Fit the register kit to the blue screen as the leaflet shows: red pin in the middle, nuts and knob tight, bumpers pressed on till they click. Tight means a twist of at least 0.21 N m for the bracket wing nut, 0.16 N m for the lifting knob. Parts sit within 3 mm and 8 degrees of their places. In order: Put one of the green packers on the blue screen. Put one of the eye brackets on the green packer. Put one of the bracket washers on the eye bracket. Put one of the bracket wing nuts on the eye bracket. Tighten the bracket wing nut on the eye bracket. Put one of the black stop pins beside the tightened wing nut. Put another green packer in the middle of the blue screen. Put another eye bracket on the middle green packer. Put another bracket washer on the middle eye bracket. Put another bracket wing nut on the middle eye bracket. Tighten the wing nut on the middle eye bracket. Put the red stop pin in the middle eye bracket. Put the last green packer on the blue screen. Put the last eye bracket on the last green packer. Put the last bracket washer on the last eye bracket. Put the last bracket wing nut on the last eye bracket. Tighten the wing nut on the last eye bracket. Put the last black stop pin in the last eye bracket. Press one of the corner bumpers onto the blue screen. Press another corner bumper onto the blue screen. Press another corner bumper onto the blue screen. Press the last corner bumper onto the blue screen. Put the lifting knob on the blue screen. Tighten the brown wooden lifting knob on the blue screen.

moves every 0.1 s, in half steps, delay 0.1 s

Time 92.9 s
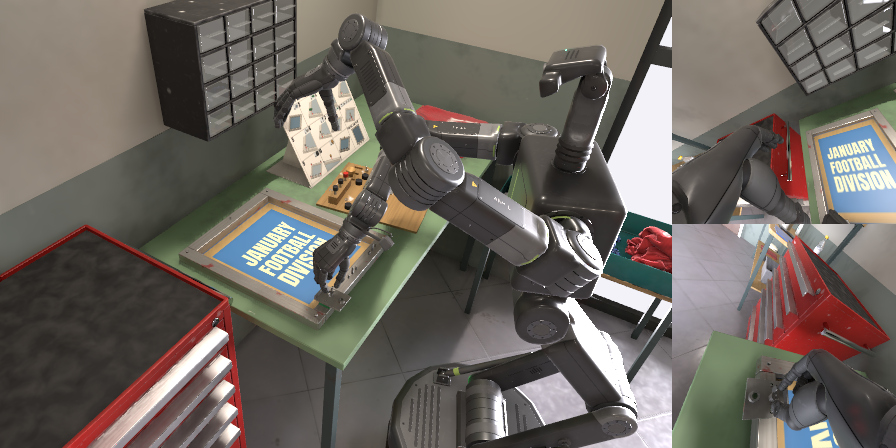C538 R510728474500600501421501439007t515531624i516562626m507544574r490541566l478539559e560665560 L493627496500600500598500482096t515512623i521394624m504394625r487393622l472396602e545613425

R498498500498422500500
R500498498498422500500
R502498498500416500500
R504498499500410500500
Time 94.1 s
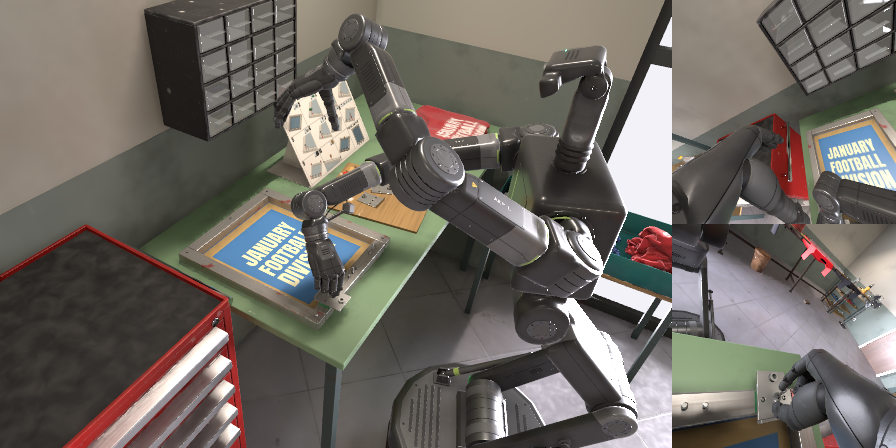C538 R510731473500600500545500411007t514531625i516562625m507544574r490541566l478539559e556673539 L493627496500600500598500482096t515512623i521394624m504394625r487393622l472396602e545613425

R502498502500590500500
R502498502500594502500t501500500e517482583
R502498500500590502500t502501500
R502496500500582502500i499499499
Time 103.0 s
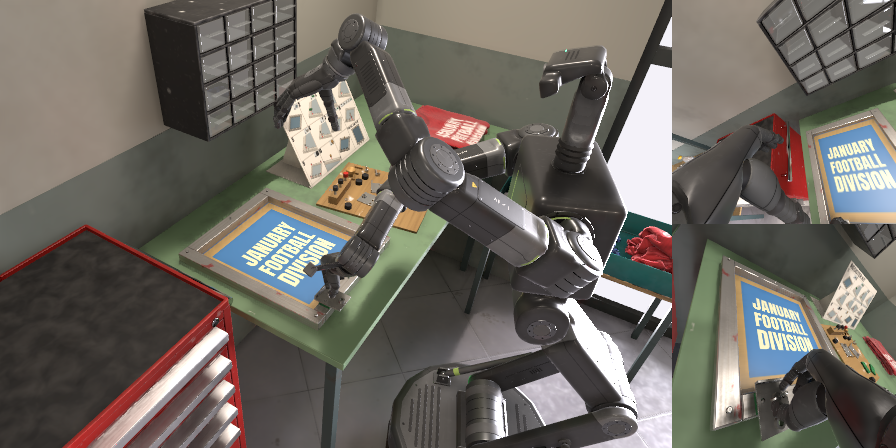C538 R509730473499600500458499591006t516532624i515563625m507544574r490541566l478539559e557674520 L493627496500600500598500482096t515512623i521394624m504394625r487393622l472396602e545613425

R504490503500402498500t499499500e494484593
R504494501500404500500t498499501e502500592
R504496501498404500500
R502498500498404500500
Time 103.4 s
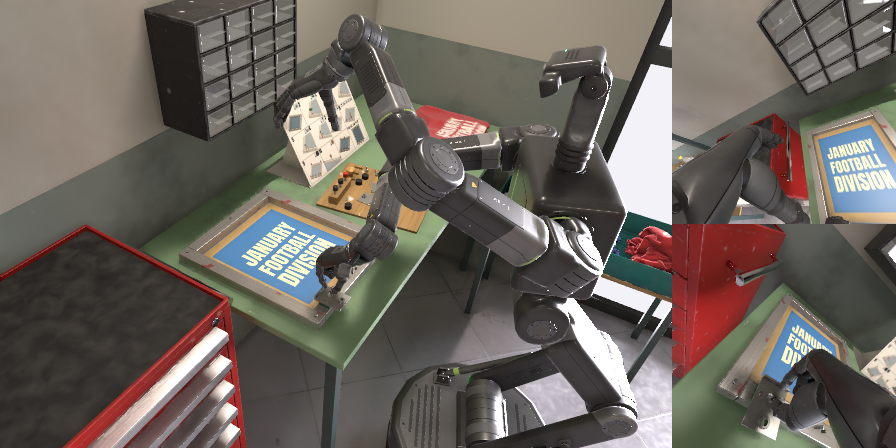C538 R509728474500600501412500548007t516532624i515563626m507544574r490541566l478539559e555671536 L493627496500600500598500482096t515512623i521394624m504394625r487393622l472396602e545613425

R502498502498404500500
R502498500498404500500e515484578
R502496500498406500500
R502496500498404500500
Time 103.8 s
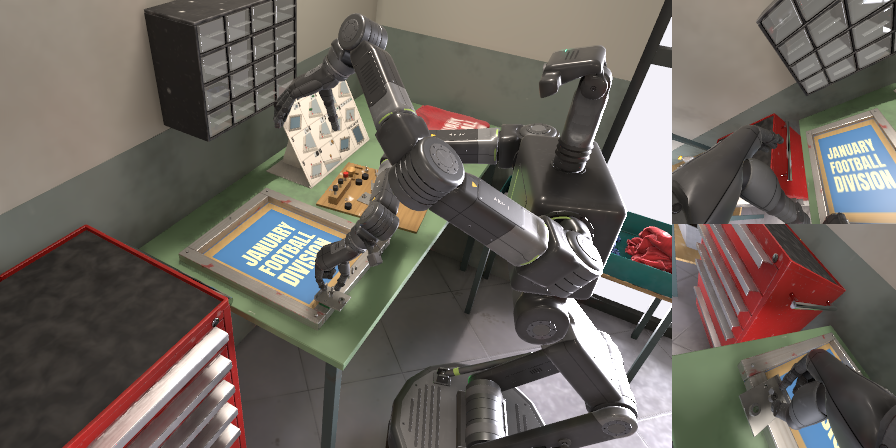C538 R510728474500600501401501487007t515531625i515563626m507544574r490541566l478539559e558669552 L493627496500600500598500482096t515512623i521394624m504394625r487393622l472396602e545613425

R502498502498406500500e512480541
R500498502498410500500
R498496500498416502500
R498498498498420500500
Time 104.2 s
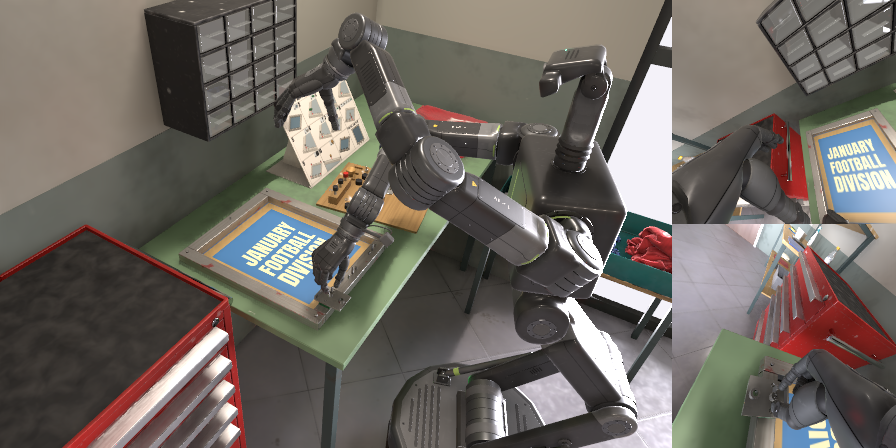C538 R510728474500600501427501431007t515531625i515563626m507544574r490541566l478539559e560665561 L493627496500600500598500482096t515512623i521394624m504394625r487393622l472396602e545612425

R500498498498422500500i500500499
R502500498498416500500
R502500500500412500500
R502500500500408500500
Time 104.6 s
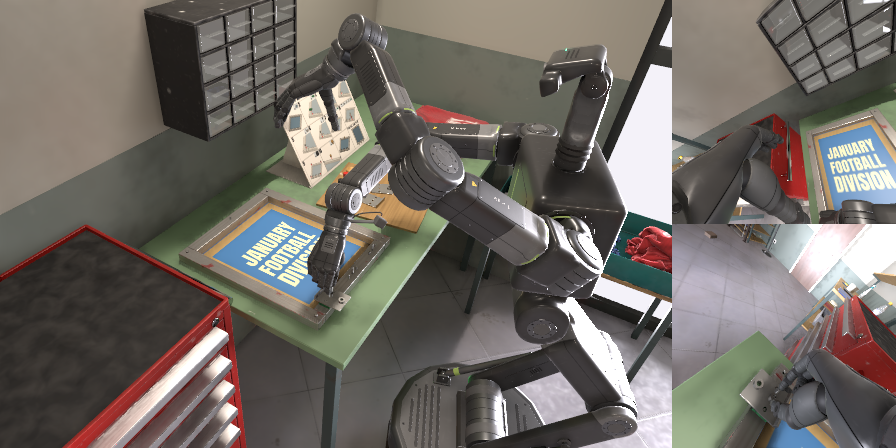C538 R509727474500600500472500404007t515531625i515563625m507544574r490541566l478539559e560669559 L493627496500600500598500482096t515512623i521394624m504394625r487393622l472396602e545612425

R502500498500404500500i500499500
R502504498500414500500
R502510498500430500500
R502516500500462502500
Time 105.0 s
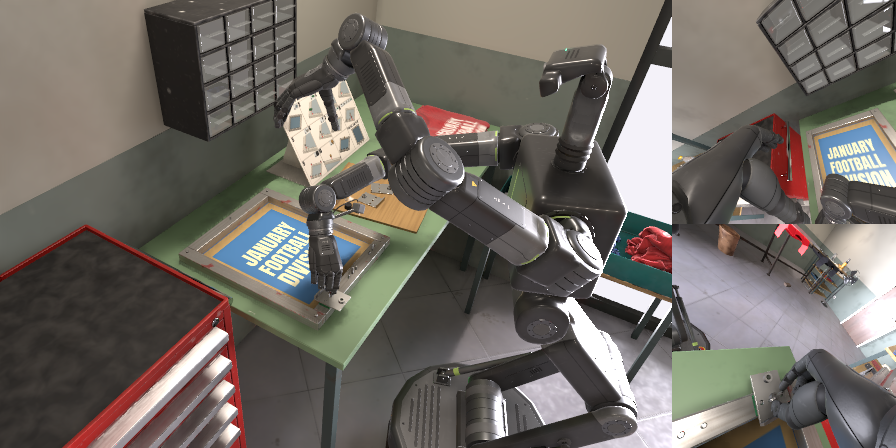C538 R509728474501600500531500405007t515531625i515562625m507544574r490541566l478539559e557673544 L493627496500600500598500482096t515512623i521394624m504394625r487393622l472396602e545612425

R504518501500494502500
R502514502502532500500e507506538
R502506502502566500500e512502576
R501500504500586500500
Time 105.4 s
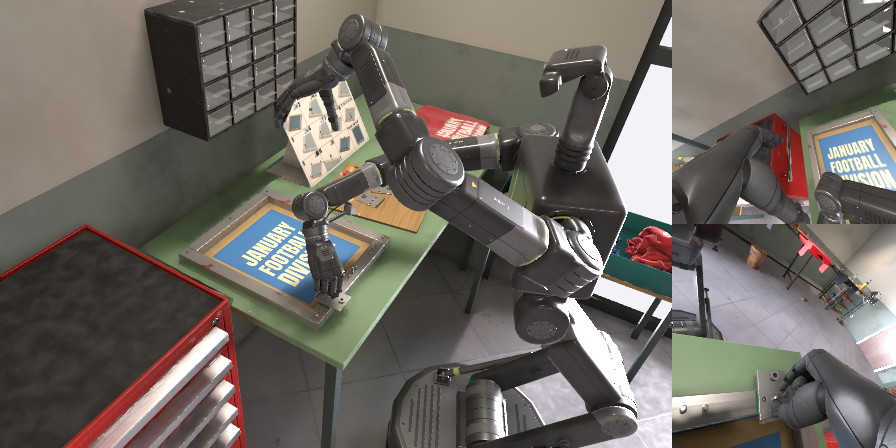C538 R510732473500600500540500408007t515531625i515562625m507544574r490541566l478539559e557675540 L493627496500600500598500482096t515512623i521394624m504394625r487393622l472396602e545612425

R502496502498594502500
R502496500498588502500e513472568
R502496500500582502500
R502498500500578500500
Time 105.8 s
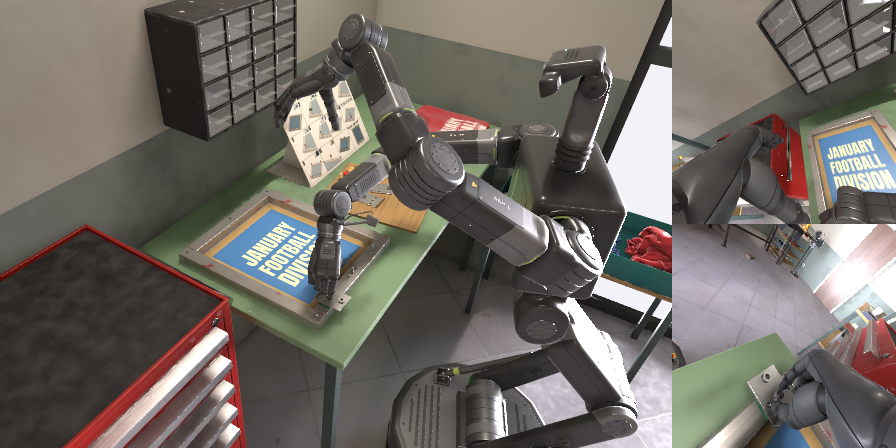C538 R510732474500600500483500401007t515531625i515563625m507544574r490541566l478539559e560672556 L493627496500600500598500482096t515512623i521394624m504394625r487393622l472396602e545612425

R502498498498578500500i500499500e506498520
R502498498498578500500e510532510
R502498500500584500500
R500496500500590500500t501500499
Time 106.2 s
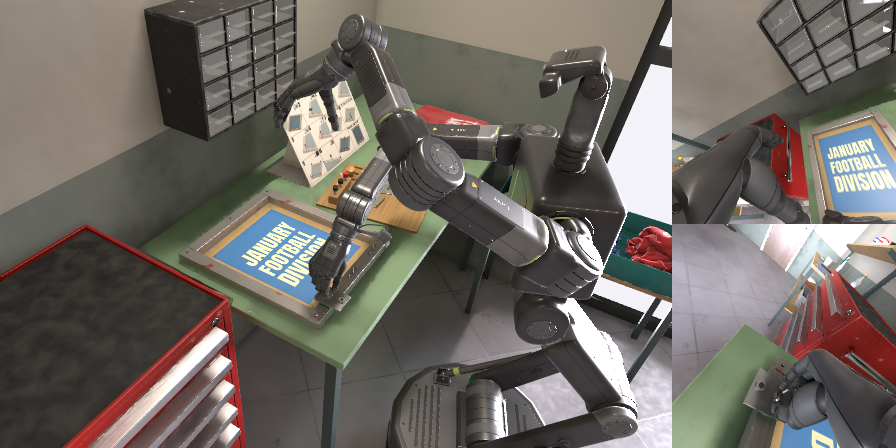C538 R510732474501600500437500422007t514531625i515563625m507544574r490541566l478539559e561670561 L493628496500600500598500482096t515512623i521394624m504394625r487393622l472396602e545613425

R500496500500594502500
R500498500500594502500
R500498500502594500500i499498500
R500498500502596500500
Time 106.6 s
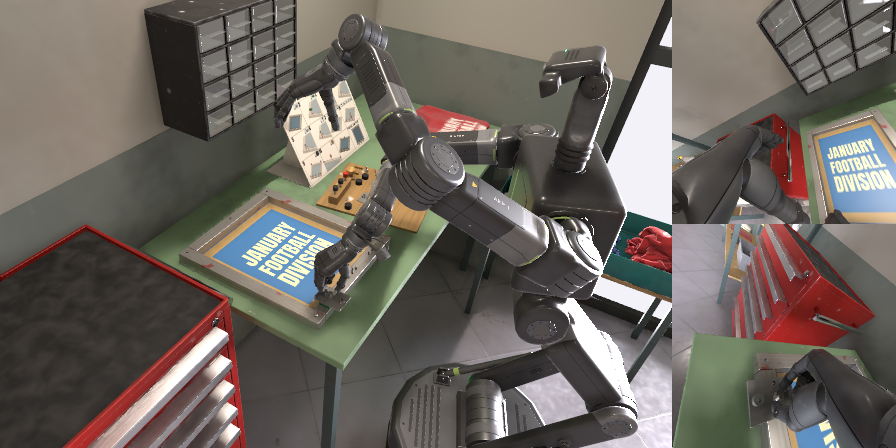C538 R510732474500600499404500471008t515531624i516563626m507544574r490541566l478539559e560676556 L493627496500600500598500482096t515512623i521394624m504394625r487393622l472396602e545613425

R500498500502596500500e487514418
R502498500502594500500t500501501e488502414
R502498500502594500500
R502498500500594500500e497506410
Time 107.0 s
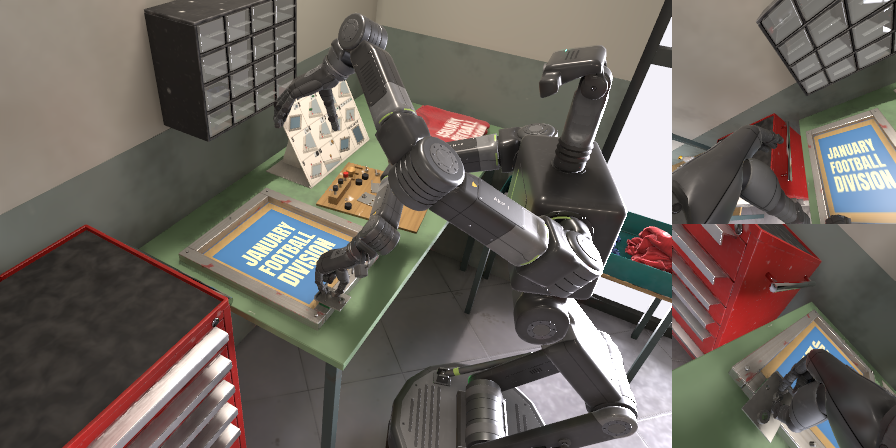C538 R509732473500600500405500532008t515530624i515562626m507544574r490541566l478539559e558679541 L493627496500600500598500482096t515512623i521394624m504394625r487393622l472396602e545612425

R504500501500594500500t501502500e497494410
R504498501502594500500i500501499e497474412
R502498500502594500500t502502499e501472411
R502496500500590500500
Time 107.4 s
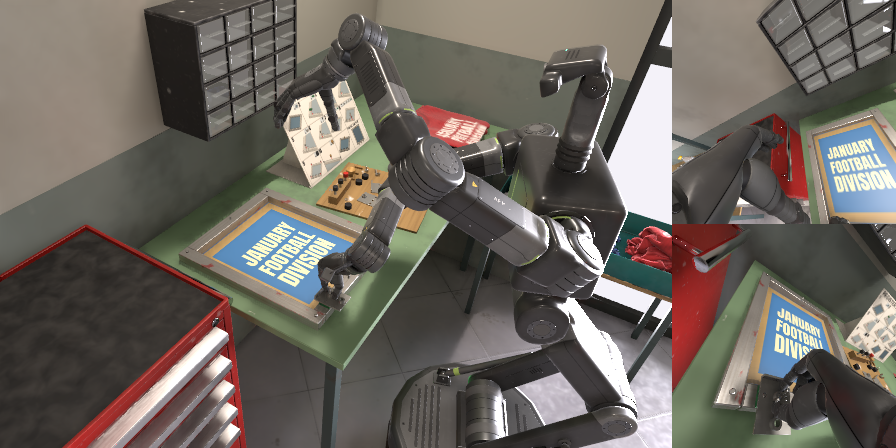C538 R510732473500600500442500582007t514531625i515562626m507544574r490541566l478539559e557678524 L493627496500600500598500482096t515512623i521394624m504394625r487393622l472396602e545612425

R502496500500564500500
R502496502500532500500i499500500
R502498502
hold
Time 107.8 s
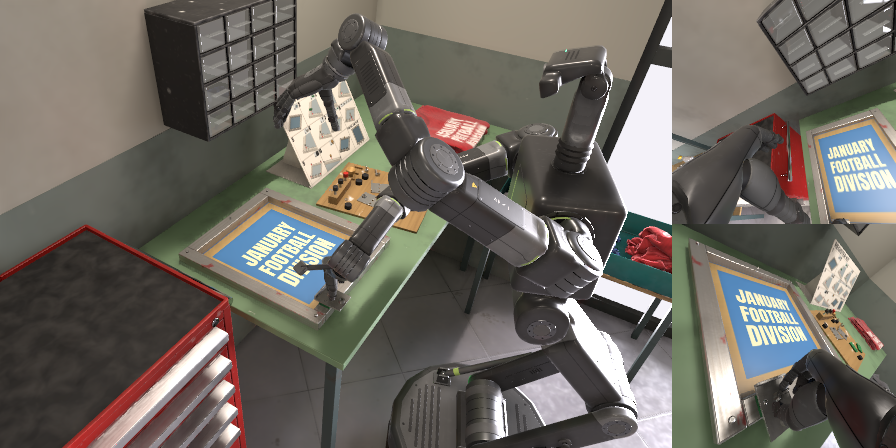C538 R510732473500600500483500599007t514531624i515563625m507544574r490541566l478539559e559676512 L493627495500600500598500482096t515512623i521394624m504394625r487393622l472396602e545613425

Rt502501499
R502496502500494500500
R502490502500480500500t503501500e492488521
R502484502500460500500
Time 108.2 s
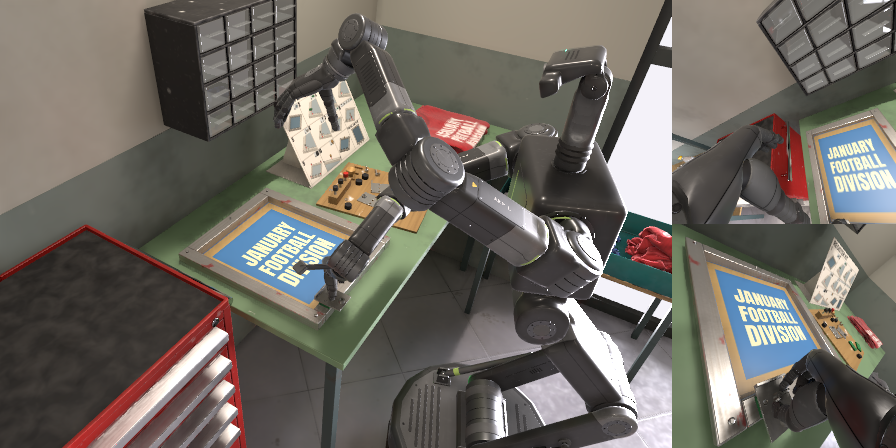C538 R510732473500600500483500598007t515531624i515563625m507544574r490541566l478539559e559676512 L493627496500600500598500482096t515512623i521394624m504394625r487393622l472396602e545612425

R502480502500440500500
R502482502500422500500
R502484502500410500500t500501500i500500501e488476585
R502488500500404500500t498500500
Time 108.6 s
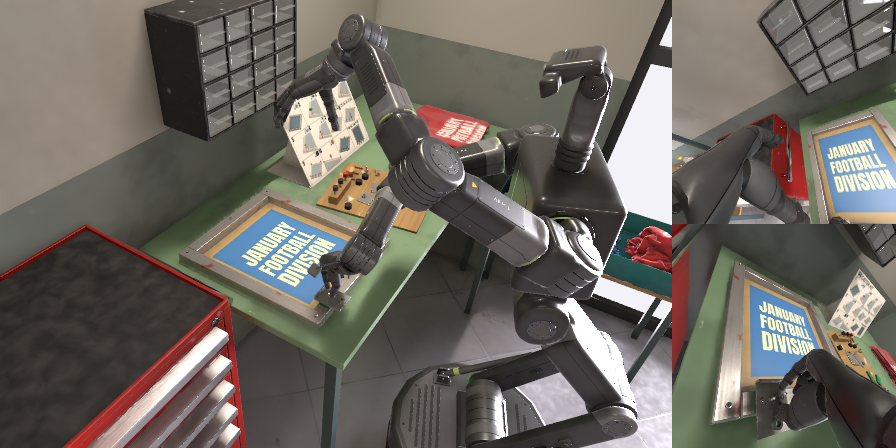C538 R509729473500600500449500586007t517531624i515563625m507544574r490541566l478539559e556674522 L493627496500600500598500482096t515512623i521394624m504394625r487393622l472396602e545613425

R504492501498402500500e500496594
R504496501498402500500
R504498503498402500500
R502498502500404502500t500499500
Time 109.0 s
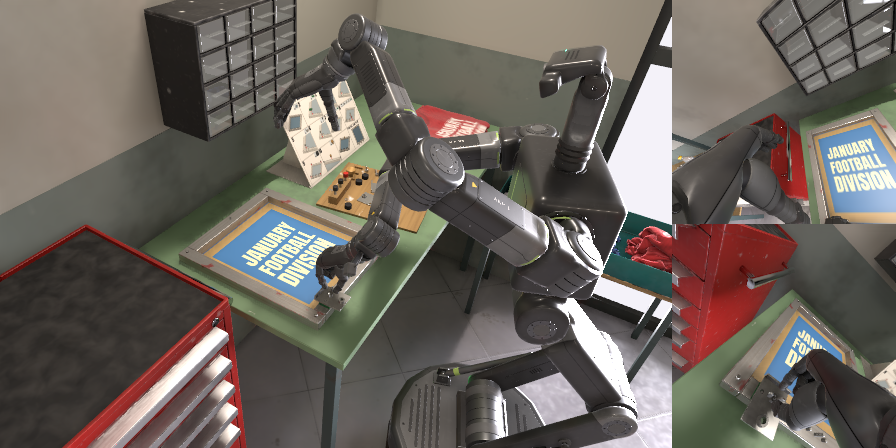C538 R510728473500600500408500539007t515532624i515563626m507544574r490541566l478539559e556671539 L493628496500600500598500482096t515512623i521394624m504394625r487393622l472396602e545613425

R502498500498404500500e515484580
R502498500498404500500
R500496500498404500500
R502498500498406500500
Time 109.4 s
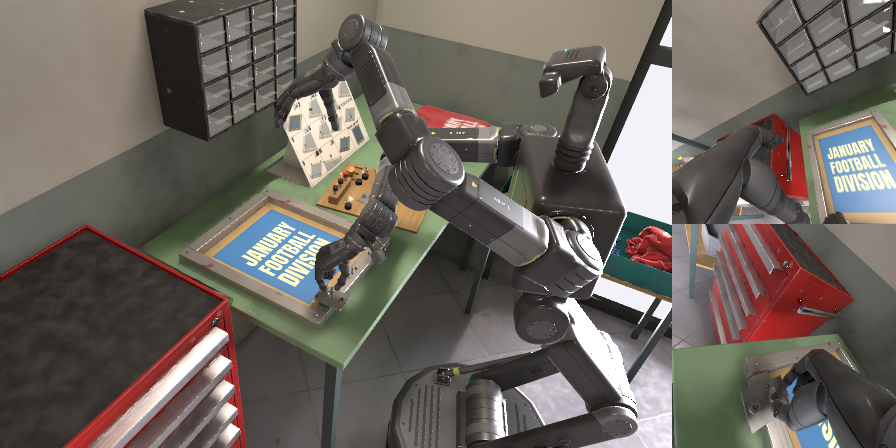C538 R510728474500600501403501476007t515531624i515563626m507544574r490541566l478539559e558669554 L493627496500600500598500482096t515512623i521394624m504394625r487393622l472396602e545613425

R500498500498408500500e508480530
R498496500498414500500
R498496500498420500500i500500499
R500498500498422500500
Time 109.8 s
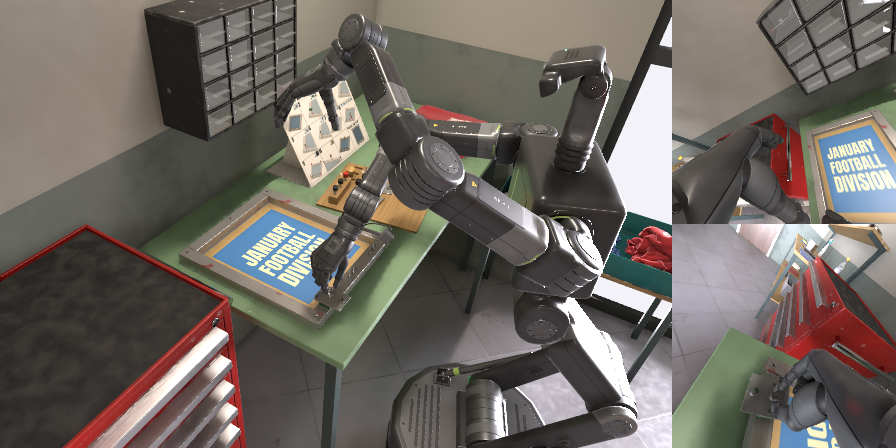C538 R510728474500600501434501425008t515531624i515563626m507544574r490541566l478539559e560665561 L493627496500600500598500482096t515512623i521394624m504394625r487393622l472396602e545612425

R502498498498420500500i500499499
R502498498500414500500
R502498500500408500500
R502500500500404500500
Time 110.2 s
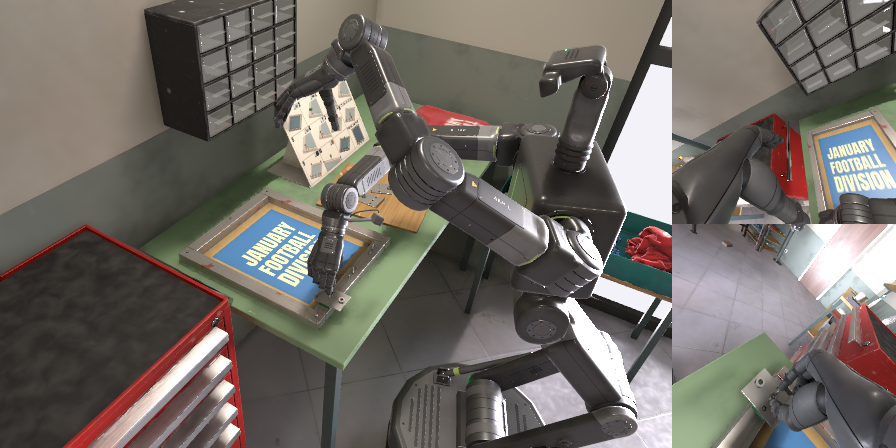C538 R509728474500600500481501402007t515531624i515563625m507544574r490541566l478539559e560670557 L493627496500600500598500482096t515512623i521394624m504394625r487393622l472396602e545612425

R502502498498410500500
R502510498498424500500
R502514498500450502500
R504518501500484502500
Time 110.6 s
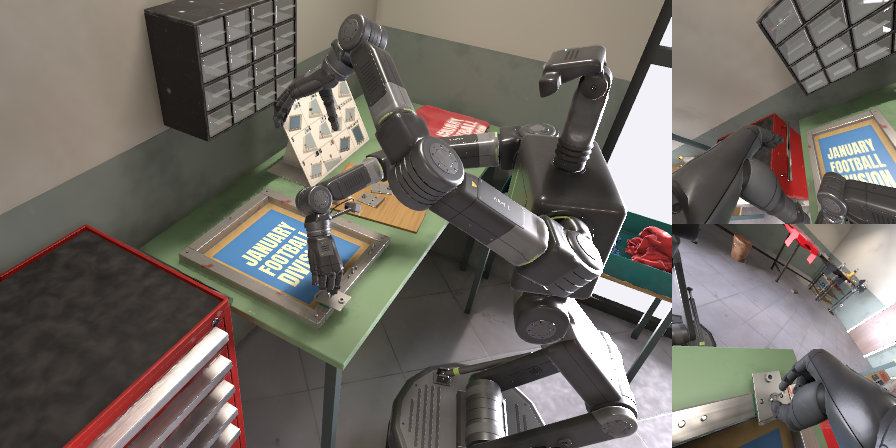C538 R509729473501600500539499408007t515531624i515562625m507544574r490541566l478539559e557674542 L493627496500600500598500482096t515512623i521394624m504394625r487393622l472396602e545612425

R502516502502520502500i500501500e504504523
R501510504502556500500e510504565
R502502502502582500500e515496589
R504498503500592500500
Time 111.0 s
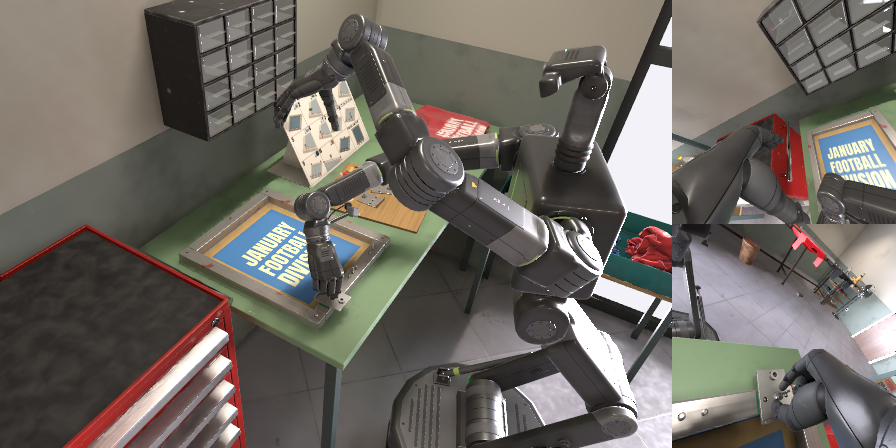C538 R509732473500600500532500405007t515531624i515562625m507544574r490541566l478539559e557674543 L493627496500600500598500482096t515512623i521394624m504394625r487393622l472396602e545612425

R502496500498590502500
R502496500498586502500
R502496498498580500500
R502496498498576500500i499499500e504482521
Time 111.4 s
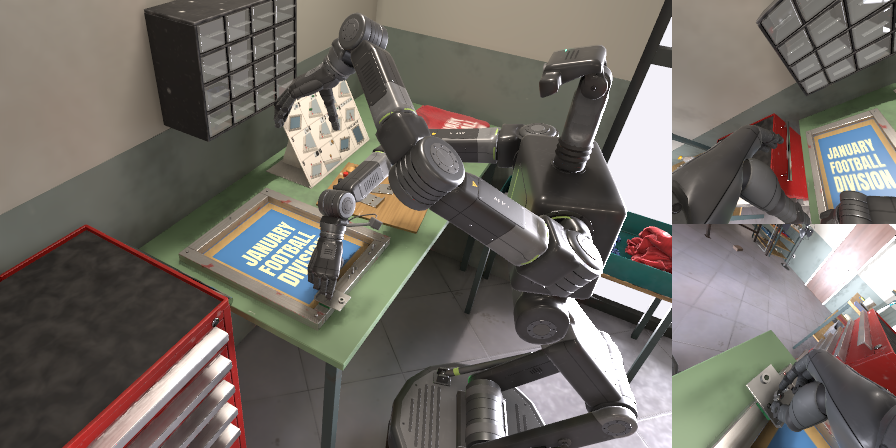C538 R510732474500600501474501403008t515531624i516564625m507544574r490541566l478539559e560671558 L493627496500600500598500482096t515512623i521394624m504394625r487393622l472396602e545612425

R502498498500578500500e508516512
R502498500500582500500t500501500
R500498500500590500500i500498500
R500496500500594500500
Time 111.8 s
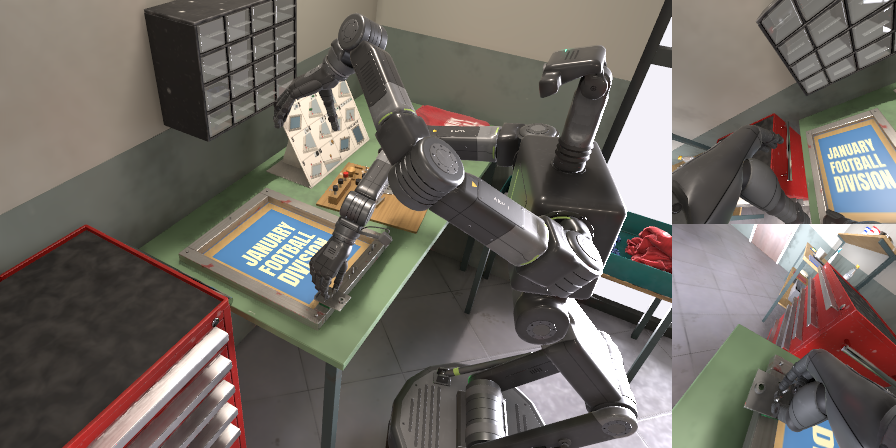C538 R510732474501600500430501428008t515530624i515564625m507544574r490541566l478539559e561672561 L493628496500600500598500482096t515512623i521394624m504394625r487393622l472396602e545613425

R500498500500596502500i500497500
R500498500502594502500
R500498500502594500500
R502498500500596500500e487518420
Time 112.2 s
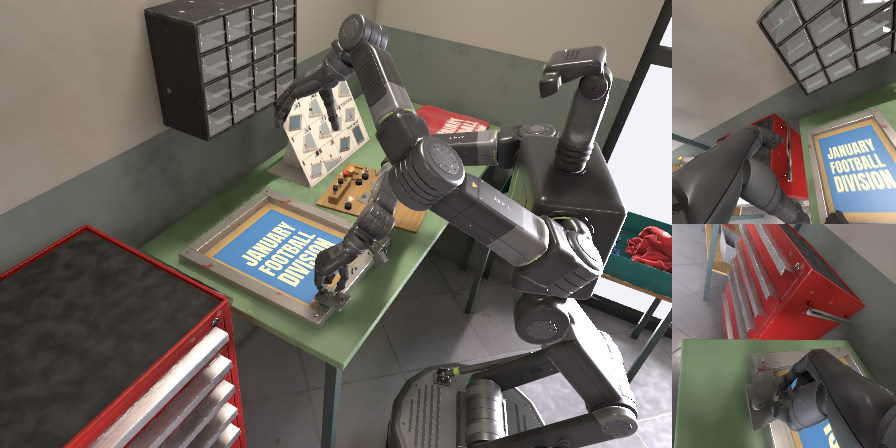C538 R510732473500600500402500481007t515531624i515562626m507544574r490541566l478539559e560677554 L493627496500600500598500482096t515512623i521394624m504394625r487393622l472396602e545613425

R502498500500594500500e487504418
R502498500502594500500
R502498500502592500500t501501500
R504498501502592500500i499500500e497498410
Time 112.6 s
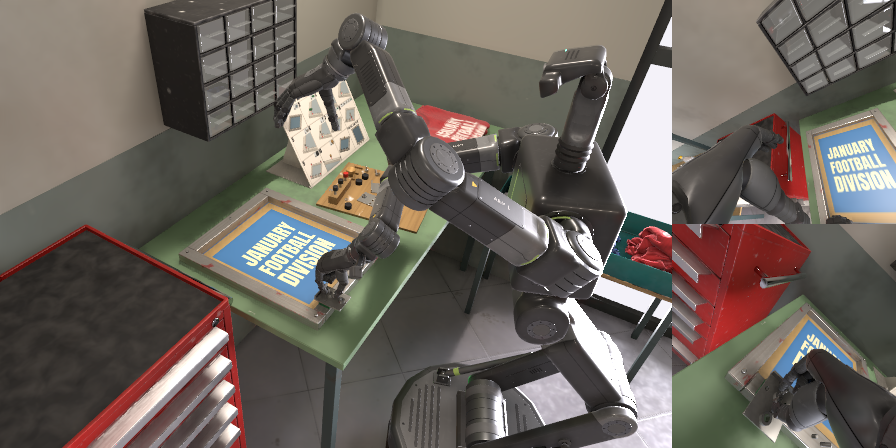C538 R509732473500600499410500543007t514530624i515561626m507544574r490541566l478539559e558679538 L493627496500600500598500482096t515512623i521394624m504394625r487393622l472396602e545612425

R504498501500594500500e495478409
R502498502502594500500e499470410
R502498502500594500500e505476409
R502498500500576500500t502501500i500500499
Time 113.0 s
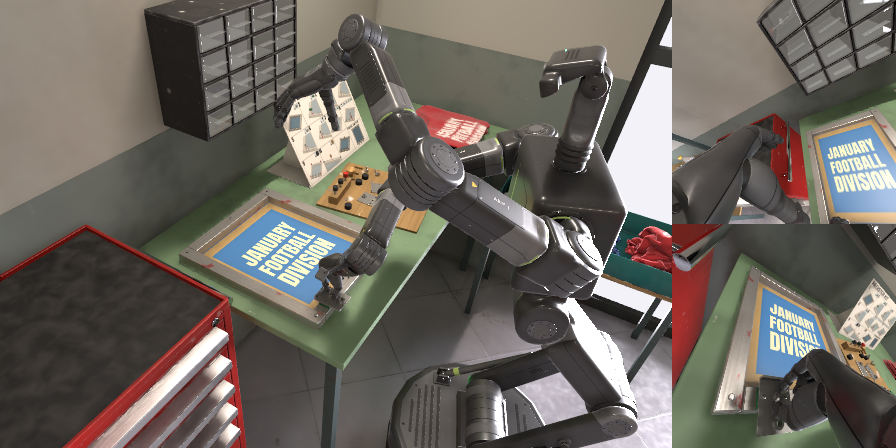C538 R509732473500600500451500587007t514531624i515562626m507544574r490541566l478539559e557677521 L493627496500600500598500482096t515512623i521394624m504394625r487393622l472396602e545612425

R502496500500542500500e504488456
Ri500501500
hold
hold
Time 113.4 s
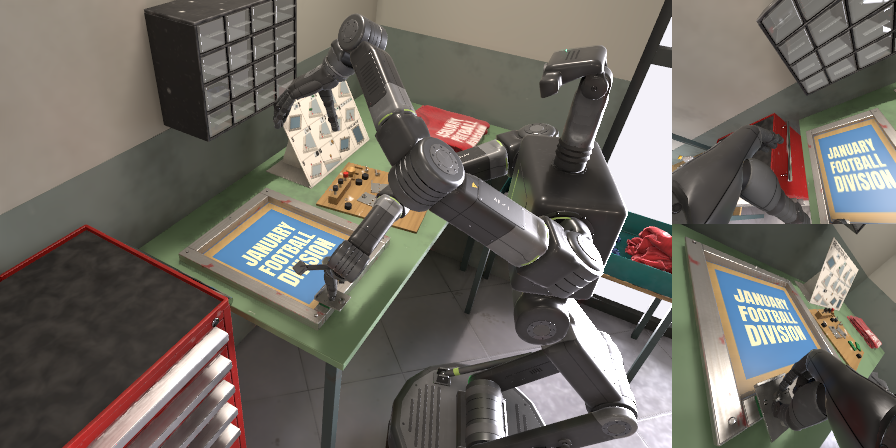C538 R510732473500600500484500599007t515531625i515562625m507544574r490541566l478539559e558675512 L493628496500600500598500482096t515512623i521394624m504394625r487393622l472396602e545613425

R502492502500484500500
R502486502500466500500
R502482502500444500500
R502482502500428500500
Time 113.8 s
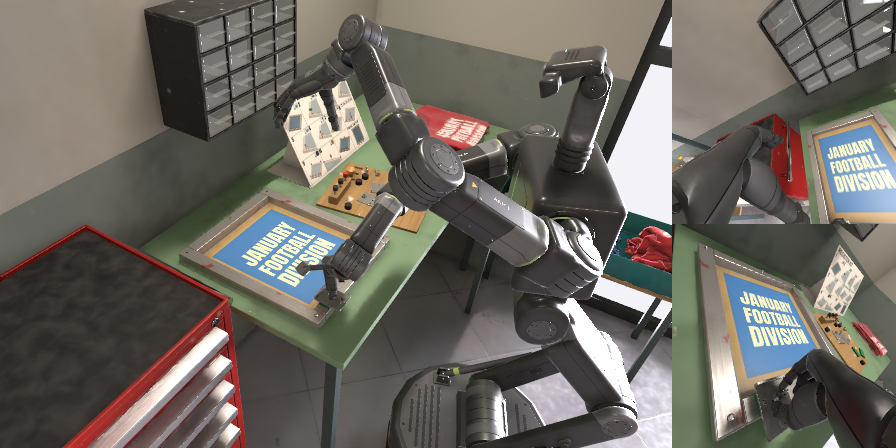C538 R510731473500600500474500597008t516531625i515563626m507544574r490541566l478539559e558674515 L493627496500600500598500482096t515512623i521394624m504394625r487393622l472396602e545613425

R502484502500412500500e486474583
R502488502500406500500t499500500e491474590
R504492503498402500500e498492595
R504494501498402500500e504502593
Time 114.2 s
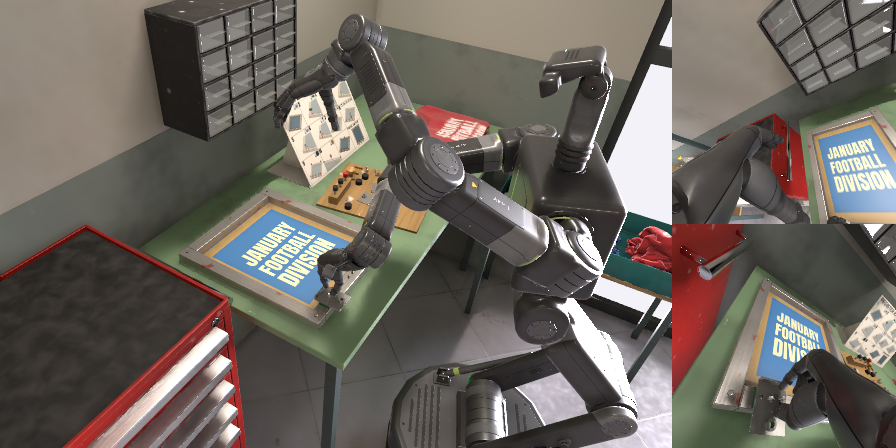C538 R509728473500600501428500570007t516531625i515563626m507544574r490541566l478539559e555670529 L493627496500600500598500482096t515512623i521394624m504394625r487393622l472396602e545612425

R502496500498404500500
R502496500500404500500
R502498502500404500500e515482582
R502498502498404500500
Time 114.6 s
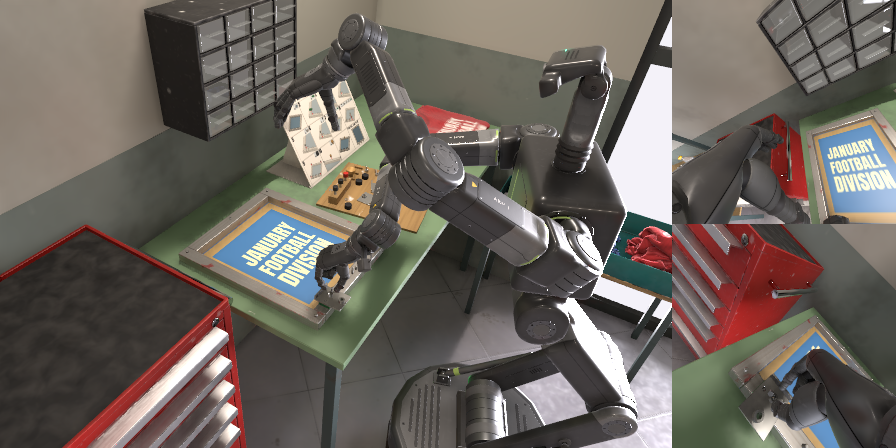C538 R510728473500600500401500512007t515531625i515563626m507544574r490541566l478539559e556670546 L493627496500600500598500482096t515512623i521394624m504394625r487393622l472396602e545613425

R502498500498404500500
R502498500498406500500e513480549
R500498500498410500500
R500498502498414500500
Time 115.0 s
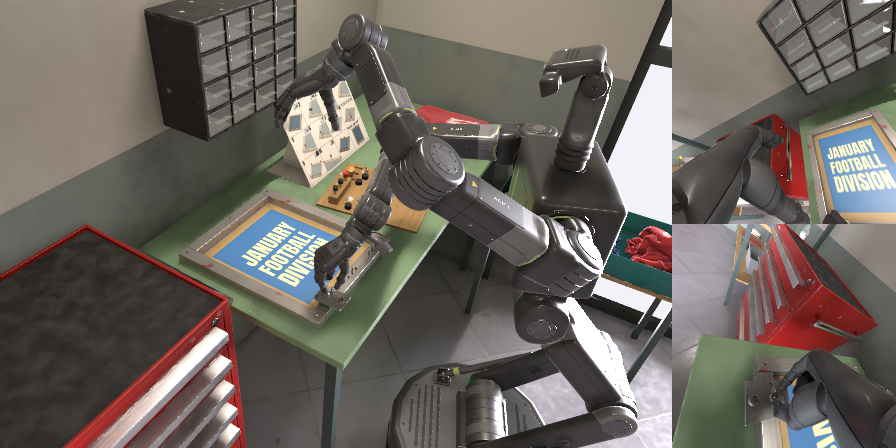C538 R510728473500600501413501451007t515531625i515563626m507544574r490541566l478539559e559666558 L493627496500600500598500482096t515512623i521394624m504394625r487393622l472396602e545612425

R498496500498420500500
R500496500498424500500
R500498498498422500500i500499500
R502498498498416500500
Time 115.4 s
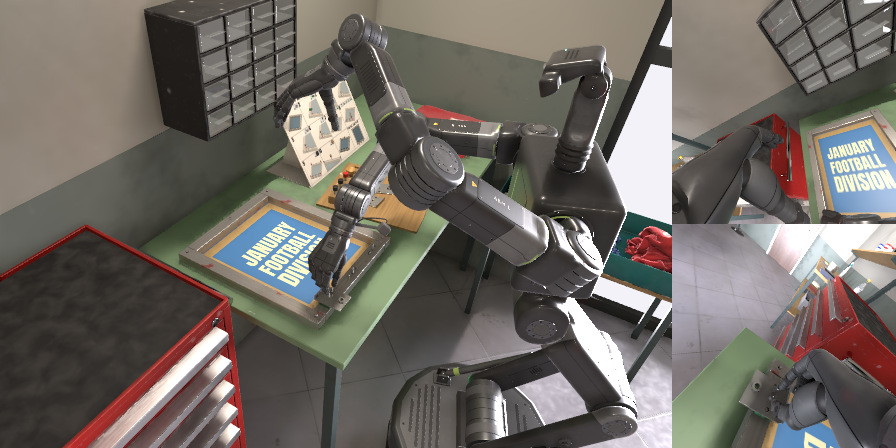C538 R509728474500600501452501413007t515531625i515563626m507544574r490541566l478539559e560665560 L493627496500600500598500482096t515512623i521394624m504394625r487393622l472396602e545612425

R502500498500410500500
R502500498500406500500
R502500500500408500500i500499499
R502506500498420500500
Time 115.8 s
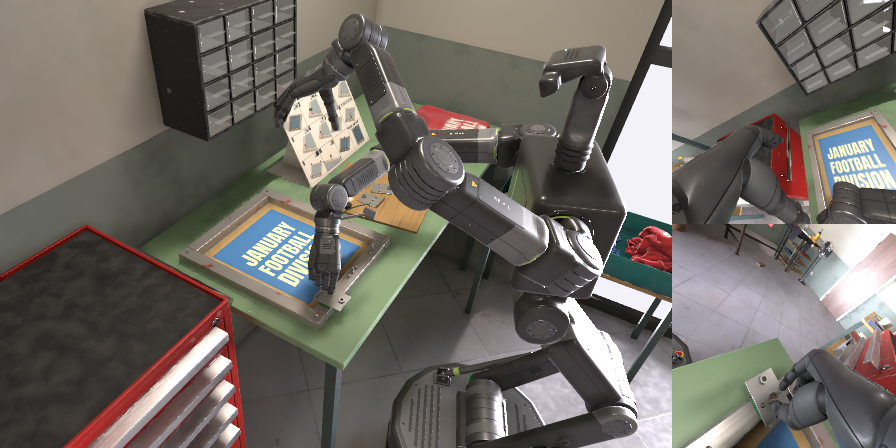C538 R509728474500600501507500400007t515531625i515563626m507544574r490541566l478539559e558672552 L493627496500600500598500482096t515512623i521394624m504394625r487393622l472396602e545612425

R502512498498438502500
R504518499500470502500i500501501e494500458
R502516500502504502500i500501501
R501512504502544500500
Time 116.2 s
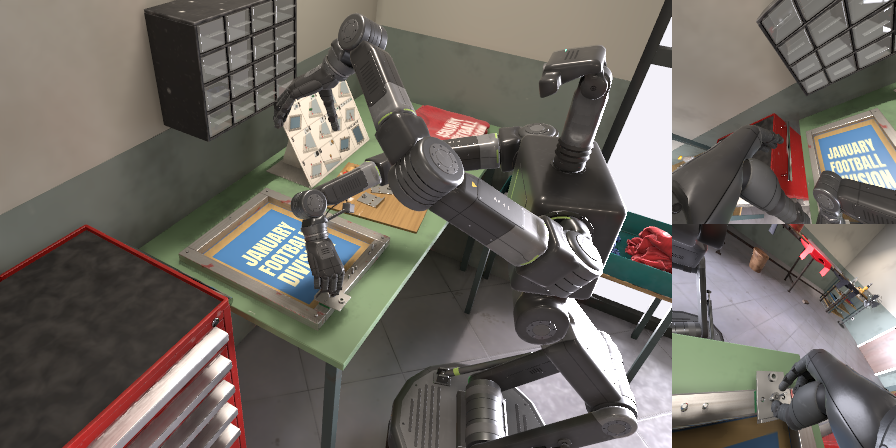C538 R510730473500600499547499412007t515531625i515562625m507544574r490541566l478539559e556674538 L493627496500600500598500482096t515512623i521394624m504394625r487393622l472396602e545612425

R501506504502572500500
R502500502500590500500e517494591
R502496500500594502500
R502496500498588502500
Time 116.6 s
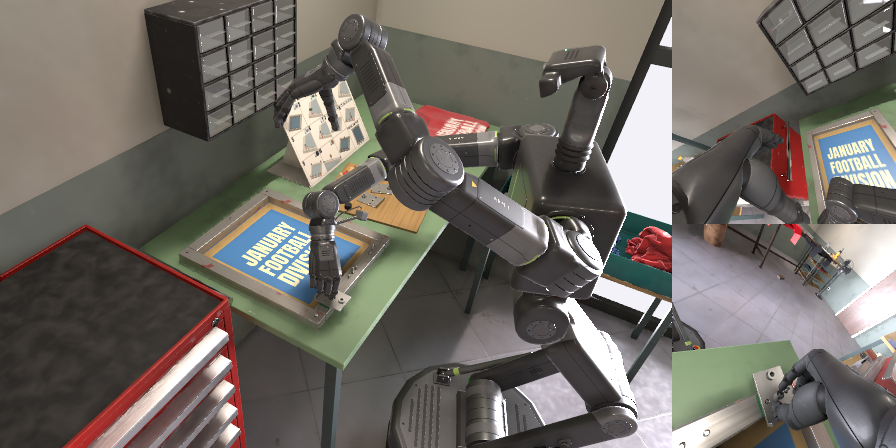C538 R509732474500600501509501400007t515531625i516563626m507544574r490541566l478539559e558674550 L493627496500600500598500482096t515512623i521394624m504394625r487393622l472396602e545612425

R502496498498580500500
R502496498498576500500i499499499e504472523
R502496498500576500500e506500513
R502498500500576500500e507526505
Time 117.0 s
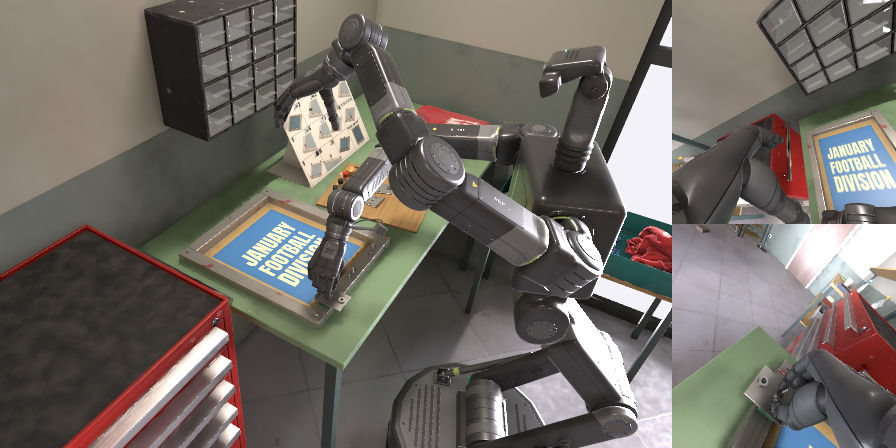C538 R510732474500600500456501410008t515531625i516563626m507544574r490541566l478539559e560668560 L493627496500600500598500482096t515512623i521394624m504394625r487393622l472396602e545613425

R500498500500584500500
R500496500500590502500
R500496500500594502500
R500496500500594502500
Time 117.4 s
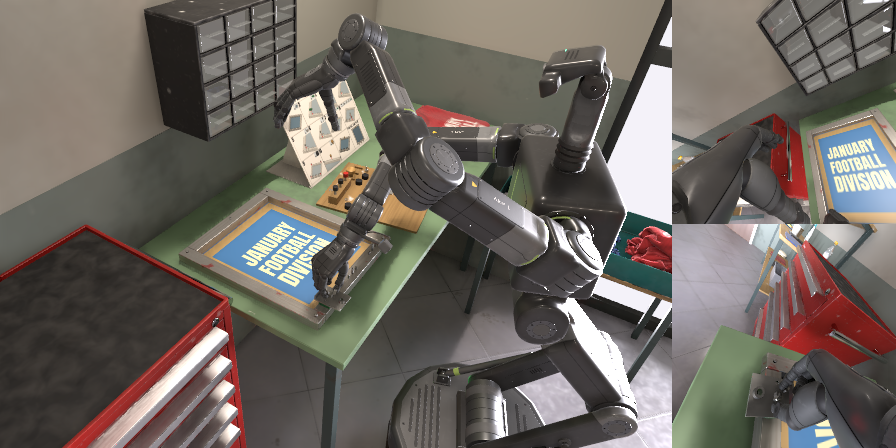C538 R510732473501600500416501446008t515531625i515563625m507544574r490541566l478539559e561672559 L493627496500600500598500482096t515512623i521394624m504394625r487393622l472396602e545613425

R500498500500596500500e486520434
R500498500500596500500
R502498500502596500500
R502498500502594500500e490512415
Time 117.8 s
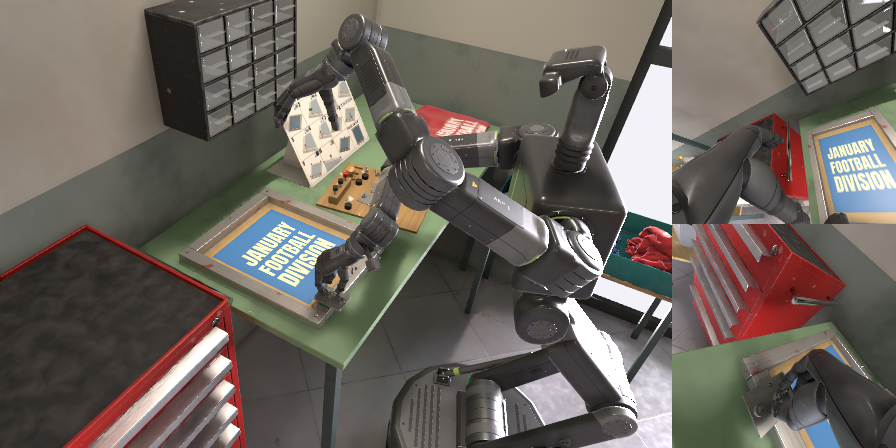C538 R509732473500600499400500505008t515530625i515562625m507544574r490541566l478539559e559677548 L493627496500600500598500482096t515512623i521394624m504394625r487393622l472396602e545612425

R502498500502594500500e491504409
R502498500502594500500t501501499
R504498501500594500500e499494410
R504498501500594500500t502502499e501486411
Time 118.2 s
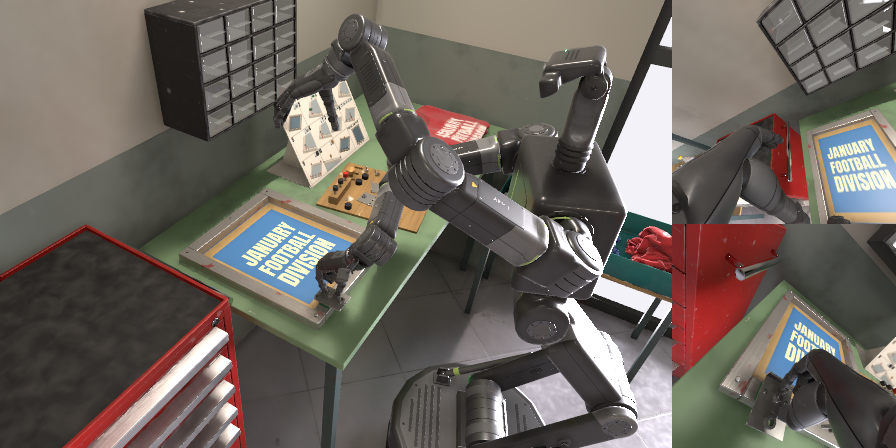C538 R509732473500600500422500562008t514530625i515562625m507544574r490541566l478539559e557679532 L493627496500600500598500482096t515512623i521394624m504394625r487393622l472396602e545613425

R502496502500594500500e503474413
R502498500502588500500e509478412
R502498500502558500500t502502500
R502498500500526500500
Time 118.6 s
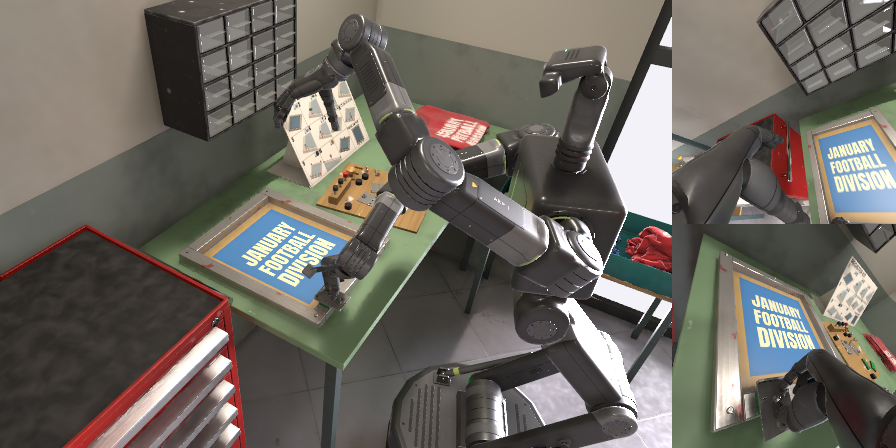C538 R510732473500600500472500596008t514530624i515562625m507544574r490541566l478539559e558676515 L493627496500600500598500482096t515512623i521394624m504394625r487393622l472396602e545612425

Ri500499500
hold
R502498502500500500500
hold
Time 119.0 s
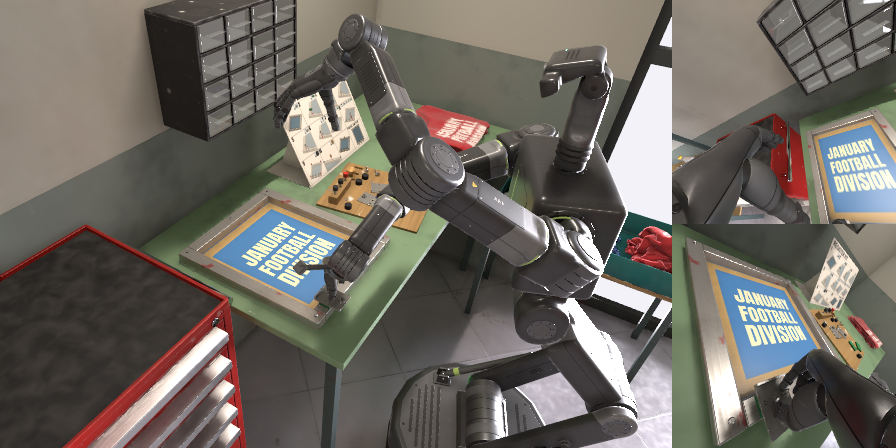C538 R510732473500600500483500599007t515531624i515562625m507544574r490541566l478539559e559675512 L493627496500600500598500482096t515512623i521394624m504394625r487393622l472396602e545612425

hold
R502492500500484500500
R502486502500466500500t502502500
R502482502500444500500
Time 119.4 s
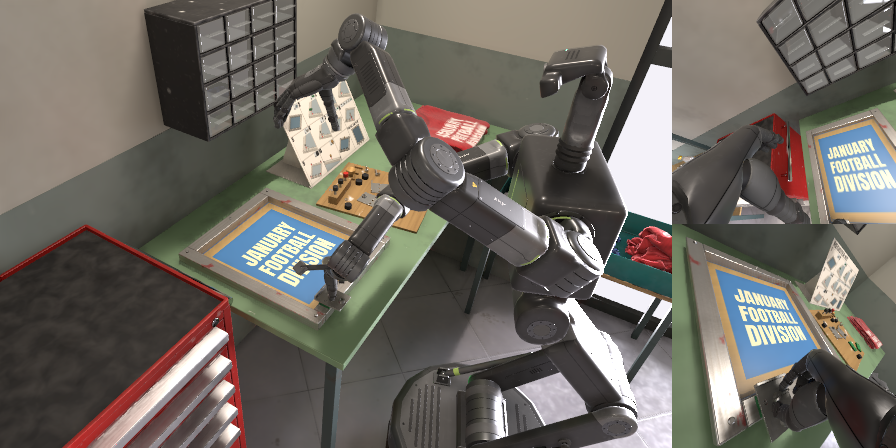C538 R510732473500600500481500598007t515531624i515562625m507544574r490541566l478539559e558675513 L493627496500600500598500482096t515512623i521394624m504394625r487393622l472396602e545612425

R501482504500428500500i500501500e484478572
R502484502500412500500i500501500e486472585
R502486502500404500500t499499500e490476592
R504490501498402500500e500500594
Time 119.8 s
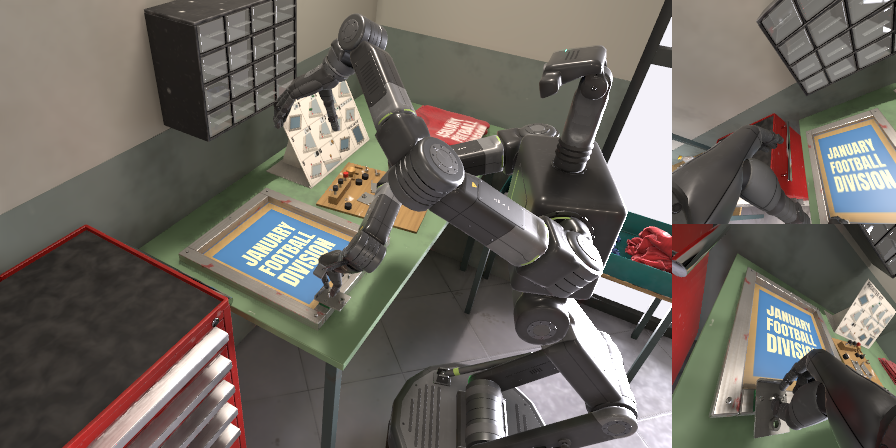C538 R509729474500600500440500580006t517533624i515563625m507544574r490541566l478539559e556671525 L493627496500600500598500482096t515512623i521394624m504394625r487393622l472396602e545613425

R504494501498404500500e504502593
R502498500498404500500t499499500
R502498500500404500500
R502498502500404500500e513482580
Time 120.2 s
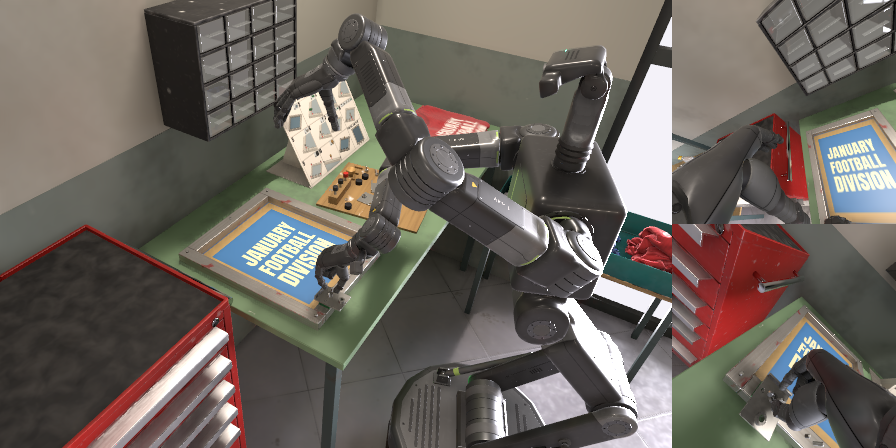C538 R510728473500600500404500528007t516531624i515563625m507544574r490541566l478539559e556670542 L493628496500600500598500482096t515512623i521394624m504394625r487393622l472396602e545613425

R502496502498404502500
R502498502498404500500
R502498500498406500500e513480547
R500498500498408500500
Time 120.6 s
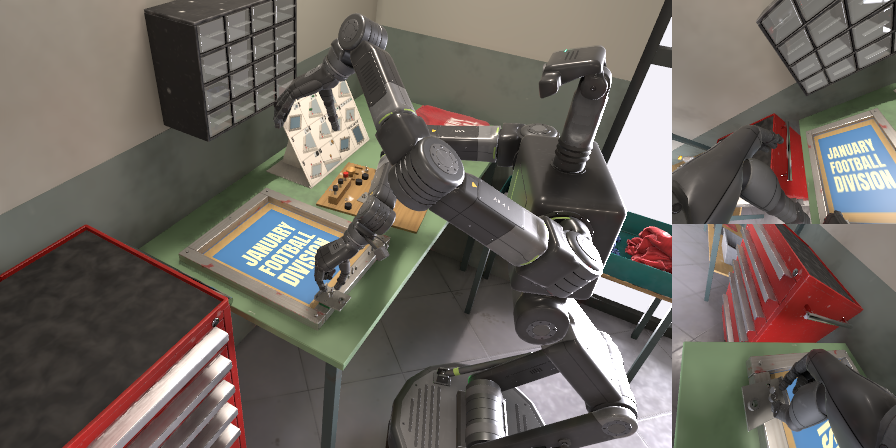C538 R510728474500600501406500465007t515531624i515563625m507544574r490541566l478539559e559668556 L493627496500600500598500482096t515512623i521394624m504394625r487393622l472396602e545613425

R500496500498416500500
R498496500498420500500
R498496500498422500500
R500498500498420500500
